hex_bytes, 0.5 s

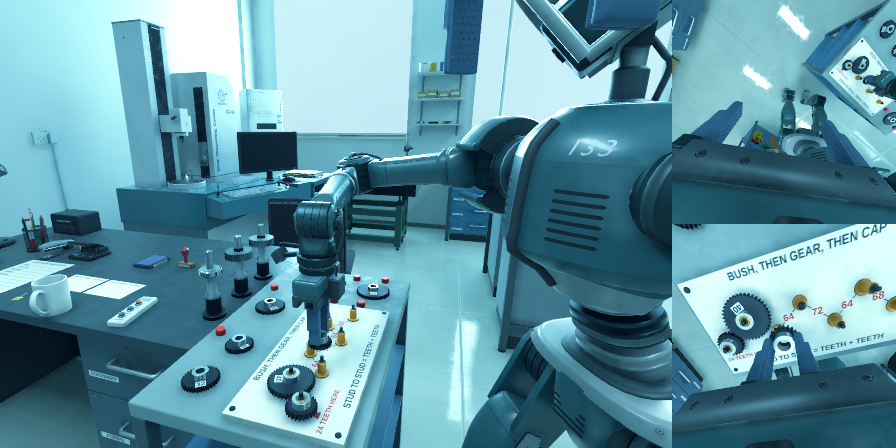R -31 357 583, 1 100 0, 33 0 94, 28. L 92 -46 203, 0 100 0, -15 0 99, 110. Base. Camera 445, 0 26 97, 100 0 0

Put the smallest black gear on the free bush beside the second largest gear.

7AE7958E47F88117F2FFA800800800800800800000800800800
